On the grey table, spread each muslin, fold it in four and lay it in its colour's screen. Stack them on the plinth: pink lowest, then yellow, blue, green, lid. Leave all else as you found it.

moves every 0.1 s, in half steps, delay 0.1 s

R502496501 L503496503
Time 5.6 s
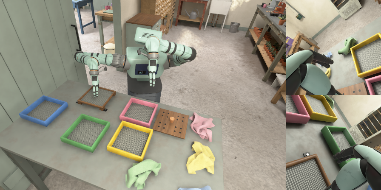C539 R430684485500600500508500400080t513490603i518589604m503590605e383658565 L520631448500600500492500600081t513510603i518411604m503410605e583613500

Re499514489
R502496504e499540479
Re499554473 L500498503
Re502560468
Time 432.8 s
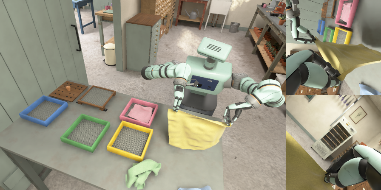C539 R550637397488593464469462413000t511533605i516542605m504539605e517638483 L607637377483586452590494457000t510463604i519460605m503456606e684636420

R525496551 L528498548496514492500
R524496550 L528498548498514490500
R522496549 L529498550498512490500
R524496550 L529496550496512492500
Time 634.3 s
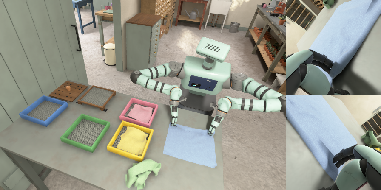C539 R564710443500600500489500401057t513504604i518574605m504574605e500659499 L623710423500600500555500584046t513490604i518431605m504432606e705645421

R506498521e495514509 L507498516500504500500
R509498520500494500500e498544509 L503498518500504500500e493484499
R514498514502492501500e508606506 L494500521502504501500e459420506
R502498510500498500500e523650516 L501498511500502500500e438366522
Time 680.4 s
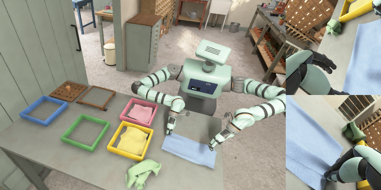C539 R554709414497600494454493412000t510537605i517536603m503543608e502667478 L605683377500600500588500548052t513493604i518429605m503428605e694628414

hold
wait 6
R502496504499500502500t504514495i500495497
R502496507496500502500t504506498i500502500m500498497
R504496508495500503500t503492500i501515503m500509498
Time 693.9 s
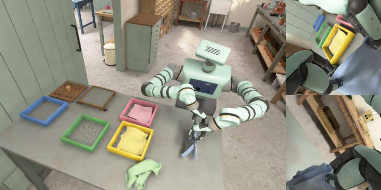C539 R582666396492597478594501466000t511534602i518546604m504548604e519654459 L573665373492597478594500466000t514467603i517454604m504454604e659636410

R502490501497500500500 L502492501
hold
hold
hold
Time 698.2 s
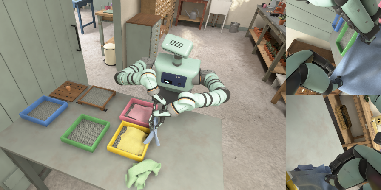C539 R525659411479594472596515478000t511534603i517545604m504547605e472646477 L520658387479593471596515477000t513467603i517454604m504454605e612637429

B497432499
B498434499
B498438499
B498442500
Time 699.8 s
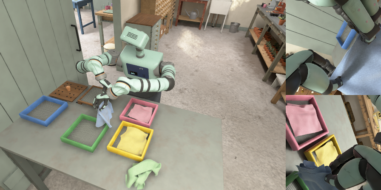C539 R454659439477593473595516472000t511534603i517545604m504547605e402646508 L447658415476593472595516472000t513467603i517454604m504454605e539637452

B509458436
B510455431
B510455431
B509457434
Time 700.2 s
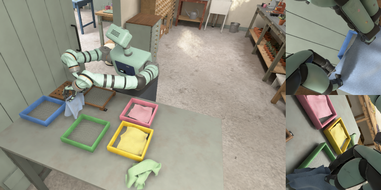C539 R409659457473594478588515455000t511534603i517545604m504547605e373646534 L398659435473593477588515455000t513467603i517454604m504454605e498637453

B509461440
B508467449
B506475462
B504485477
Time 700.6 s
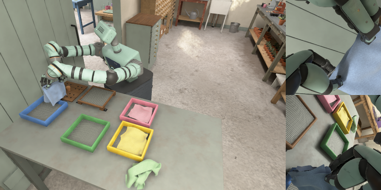C539 R371659482470594483578514440000t511534603i517545604m504547605e351646564 L356659462469593482578514440000t513467603i517454604m504454605e459637461

hold
hold
hold
hold
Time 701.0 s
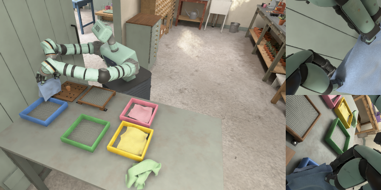C539 R364659488468594484576515436000t511534603i517545604m504547605e347646570 L349659468468593484576515436000t514467603i517454604m504454605e450637464

hold
R499498504 L499498504
hold
R504496501
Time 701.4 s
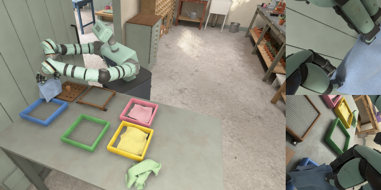C539 R364659488469594484576515436000t511534603i517545604m504547605e347647570 L349659468468593483576515436000t514467603i517454604m504454605e450637464

hold
hold
hold
hold
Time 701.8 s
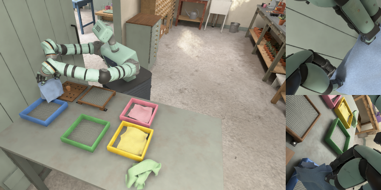C539 R365659487468594484576515437000t511534603i517545604m504547605e347647570 L349659468468593484576515436000t514467603i517454604m504454605e450637464

hold
hold
hold
hold
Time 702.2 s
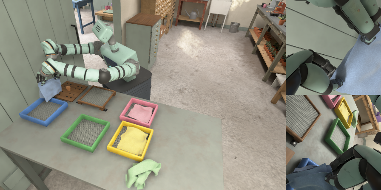C539 R364659487469594484576515437000t511534603i517545604m504547605e347647570 L349659468468593484576515436000t514467603i517454604m504454605e450637464

hold
hold
hold
hold
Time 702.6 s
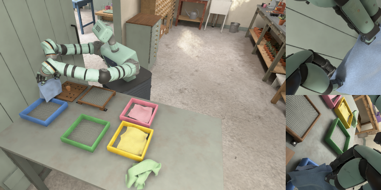C539 R364659487469594484576515437000t511534603i517545604m504547605e347647570 L349659468468593484576515436000t514467603i517454604m504454605e450637464

hold
hold
hold
hold
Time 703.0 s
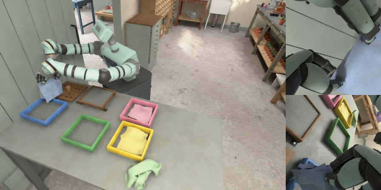C539 R364659487469594484576515437000t511534603i517545604m504547605e347647570 L349659468468593484576515436000t514467603i517454604m504454605e450637464

hold
hold
hold
hold
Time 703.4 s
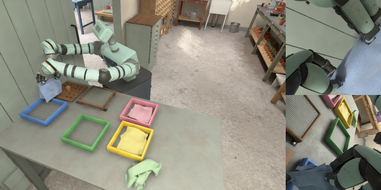C539 R364659487469594484576515437000t511534603i517545604m504547605e347647570 L349659468468593484576515436000t514467603i517454604m504454605e450637464

hold
R493498497499496504500 L495498496499496504500
R482500493498494509500 L487500487498494509500
R472500487498490512500 L480502481498490512500
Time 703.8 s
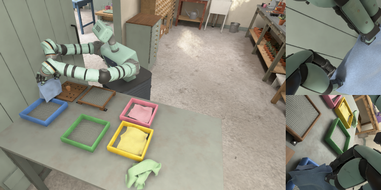C539 R364659487468593483576515437000t511534603i517545604m504547605e347647570 L349659468467593483576516437000t513467603i517454604m504454605e450637464

R464502484496488515500 L475502477496488515500
R463502483495486516500 L473502476495486516500
R461502481496486517500 L472502477497486516500
R463502483497488516500 L472504477497486516500
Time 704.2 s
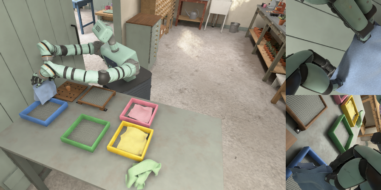C539 R356660483460589478580522444000t511534603i517545604m504547605e348648568 L343660462460589478580522444000t513467603i517454604m504454605e449640464

R461504484499488514500 L472504477496488515500
R459504484498486512500 L472506477498488512500
R459506484500486510500 L472508480501486508500
R460506486500488510500 L472506480501486508500
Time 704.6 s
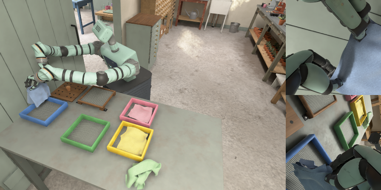C539 R346661479454585473583529452000t511534603i517545604m504547605e351648564 L335661457453584473582530451000t513467603i517454604m504454605e445643466

R463506485500488510500 L473506483500486510500
R469504490501490508500 L479504488499490507500
R481502495501494506500 L488502493499494504500
L497500497500496503500
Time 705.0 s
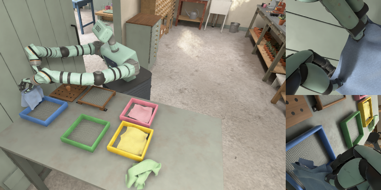C539 R337663475452582469585535460000t511534603i517545604m504547605e355646559 L329663452452582469585535460000t513467603i517454604m504454605e439645471

R500496503499498502500 L502498501
R502496504
hold
L505496504499500502500
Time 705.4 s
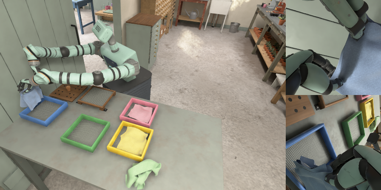C539 R336663474452582468585535461000t511534603i517545604m504547605e355646559 L328664451451582469585536461000t513467603i517454604m504454605e439645471

hold
hold
hold
hold
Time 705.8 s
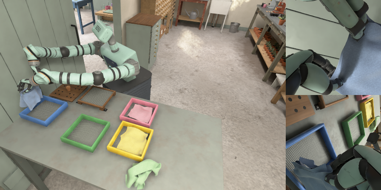C539 R336663474452582469585535461000t511534603i517545604m504547605e355646559 L328663451451581469585536461000t513467603i517454604m504454605e439645471

R503496505
R504496508 L505496507
hold
hold
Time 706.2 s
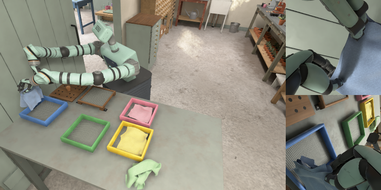C539 R336663475452582469585535461000t511534603i517545604m504547605e355647560 L328663452451581469585536461000t513467603i517454604m504454605e440645471

R503498503
hold
R507498503 L507498503500500497500
R513498506501500496500 L513498503499498494500
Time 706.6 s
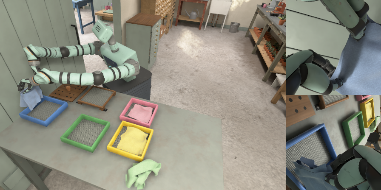C539 R336664475452582469585535461000t511534603i517545604m504547605e355647559 L328663452451581469585536461000t513467603i517454604m504454605e440645471

R518498507502500491500 L519498505502498491500
R523498506502498488500 L526500506503498487500
R529500506501498486500 L529500506503498484500e504486501
R529500506503498484500 L530500504503498484500e502484501
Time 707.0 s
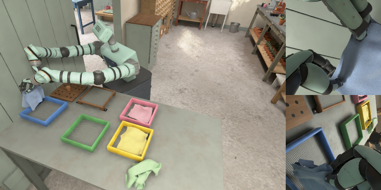C539 R339664475456585469587531462000t511534603i517545604m504547605e355647559 L331664452457585469587530462000t513467603i517454604m504454604e441643470

R522504505503498487500 L523506503502498488500
R512514504 L512514504501500493500
R502520504501500496500 L505520504501500496500
R499522504 L500522503503500497500
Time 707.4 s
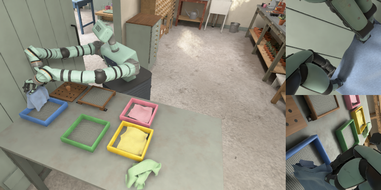C539 R344666476464588470590524463000t511534603i517545604m504547605e355649559 L336666453465588470590523463000t513467603i517454604m504454605e443641469

R499518504 L500518503
R501510506501500498500 L503510503
R502504504 L505504504498500499500
R503500503
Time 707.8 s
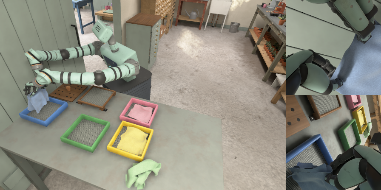C539 R343671476466590471590522463000t511534603i517545604m504547605e354652560 L335671453466589471590522463000t513467603i517454604m504454605e442643469

hold
hold
hold
hold
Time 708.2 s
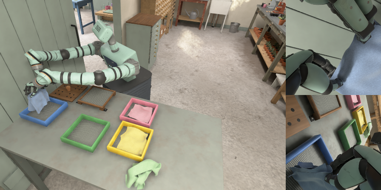C539 R343671476466590471590522463000t511534603i517545604m504547605e354652560 L335671453467590470590521463000t513467603i517454604m504454605e442643469

hold
hold
hold
hold
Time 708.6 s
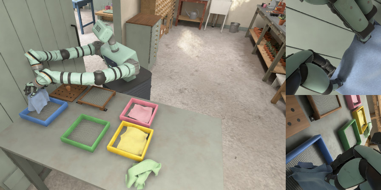C539 R343671476466590471590522463000t511534603i517545604m504547605e354652560 L335671453467589470590521463000t513467603i517454604m504454605e442643469

R502498504
R498500506499500502500 L496498505500500503500
R489500507499500504500 L489502507502500504500
R481502510499500507500 L482504509501500506500
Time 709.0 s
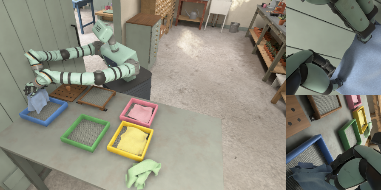C539 R342672476465589471590523463000t511534603i517545604m504547605e354652560 L334671453466589471590523463000t513467603i517454604m504454605e441644470

R477504512500502510500 L478506511500500510500
R477506512500502510500 L477506512500502510500
R477506512499500507500 L478506511500502510500
R481506510499500507500 L482508509499500507500
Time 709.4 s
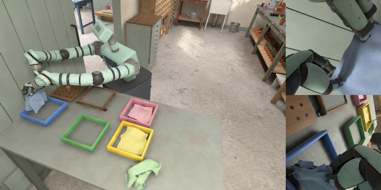C539 R337673478459587471588529463000t511534603i517545604m504547605e352653562 L328673455460587472588528462000t513467603i517454604m504454605e437648473

R488508508499502507500 L488510508499500507500
R495510506 L498510506
R503512503 L506512502
R510512500 L513512500
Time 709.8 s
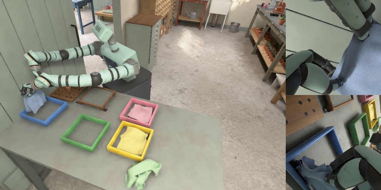C539 R334676479456585471587532462000t511534603i517545604m504547605e351655563 L325676456457586472587532462000t514467603i517454604m504454604e436650474

R514510499 L517510498
R519508495501500498500 L519508495501500498500
R523506493 L525506492
R526504493500500497500 L528504491501500498500
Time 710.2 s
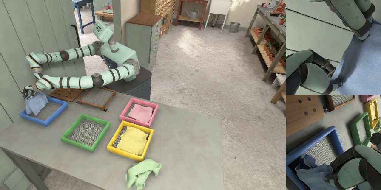C539 R337679478457586472587531462000t511534603i517545604m504547605e351657563 L328679455457586472587531462000t514467603i517454604m504454605e439651470

R525504495 L528504494
R519502495501498498500 L522504495500500497500
R513502497 L515502497
R507500501 L510500500
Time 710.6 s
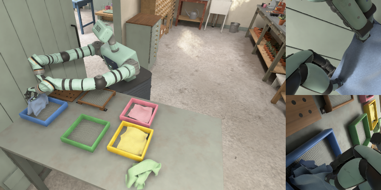C539 R340680476458586472588530462000t511534603i517545604m504547605e352658562 L332680453458586472588531463000t514467603i517454604m504454604e443651467

hold
hold
R503496503
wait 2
R509496502 L510498500501500498500e499498502
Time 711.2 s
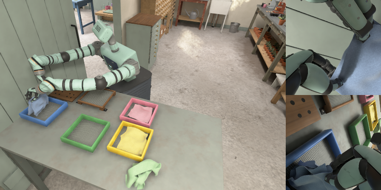C539 R341681475458586472588530463000t511534603i517545604m504547605e353658561 L333681452458587472588530463000t514467603i517454604m504454604e444651466

R515498497500502497500 L515498497
R521500494501502496500 L522500495501500498500
R525502492 L528500491501500498500
R528500491501500498500 L529502490503500497500
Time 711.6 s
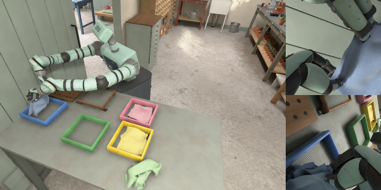C539 R344681474460587473588529462000t511534603i517545604m504547605e353658560 L336681451460587473588529463000t513467603i517454604m504454604e446650465

R529500493503500497500 L529500490501500496500
R529500493 L530500491501500496500
R528498491500500497500 L529500493
R522498495500500497500 L522498495501500498500
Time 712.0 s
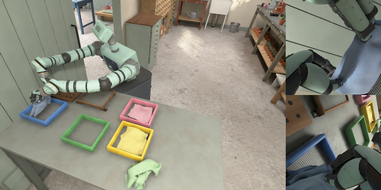C539 R350682471461588474588528463000t511534603i517545604m504547605e356659558 L342682448462589474589527463000t513467603i517454604m504454604e451650461

R515498497 L515498497
hold
L503496503
hold
hold
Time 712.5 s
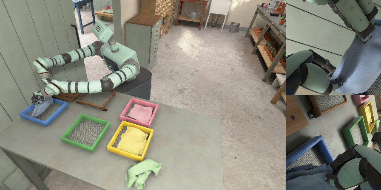C539 R353683470462589474589527463000t511534603i517545604m504547605e357659556 L345682447462589474589527463000t513467603i517454604m504454604e454650459

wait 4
R498500506 L495500506
R491506508502500501500 L489506507
R484510510 L485510509
R482512509502500501500 L482512509499500502500
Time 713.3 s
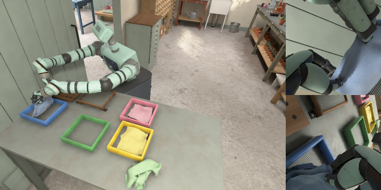C539 R351684471462589474589528463000t511534603i517545604m504547605e356660557 L343684448462589475589527463000t514467603i517454604m504454604e451651461

R488512508 L487514507
R496514505 L497516503500500500500
R506518499501500498500 L508516499
R514518496503500497500 L515516494501500498500
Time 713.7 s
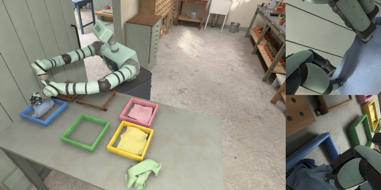C539 R349687472461589475589528463000t511534603i517545604m504547605e356661557 L340687448462589475589527463000t513467603i517454604m504454604e449653462

R517514495 L515514494
R513508497 L511510499501500498500
R506502502 L507502501
L503498503
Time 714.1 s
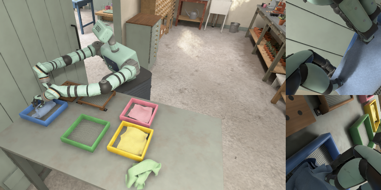C539 R351691470463590476589527463000t511534603i517545604m504547605e357663556 L343691447463590476589527463000t513467603i517454604m504454604e451655460

hold
hold
R501488506 L501488506499500502500
R498478509500500503500 L499478507499502504500
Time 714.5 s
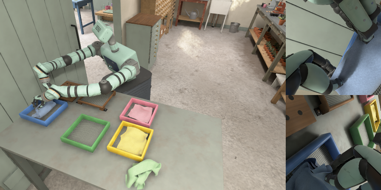C539 R351691470463590476589527463000t511534603i517545604m504547605e357663556 L342691447463590476589527463000t513467603i517454604m504454604e451655460

R496468512501500506500 L497468510499502507500
R494462513499500507500 L497462513501500508500
R493462515501502508500 L494460513501500508500e493488505
R490464515501502508500 L490464515500502510500
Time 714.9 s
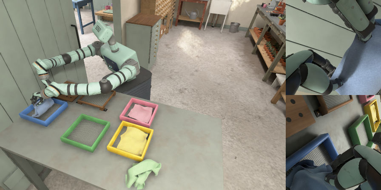C539 R349685472459588476588531463000t511534603i517545604m504547605e356660557 L341685449458588476587531463000t513467603i517454604m504454604e452653460

R486466514501502511500 L485468516500502513500
R479470516500502513500 L482470516500502513500
R478472518500502513500 L479470516500502513500
R478472518501502514500 L478472518501502514500
